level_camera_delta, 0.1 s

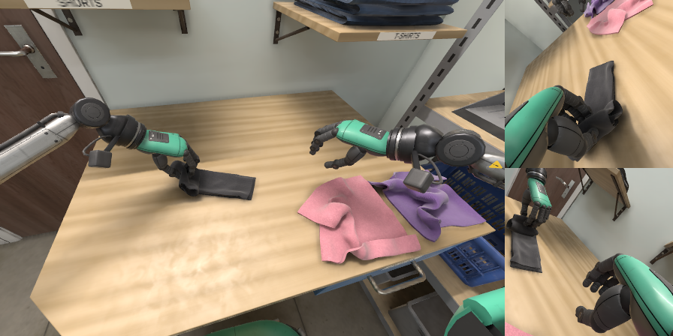R 179 309 331, -33 90 29, -68 -44 59, 30, tips 15 24 124, 21 70 125, 4 69 125, -13 71 122, -28 72 109. L -167 384 328, 7 100 2, -94 7 -32, 8, tips 16 -40 122, 21 -63 125, 4 -63 124, -13 -61 122, -28 -62 109. Base. Head -12 36. Camera 1232, 3 73 68, 100 -4 0

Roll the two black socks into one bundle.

R500500500500500500501t500500500i500499500m500500500r500500500l500500500 L507494501495503517492t501492497i500507498m500501500r500500500 B500500500
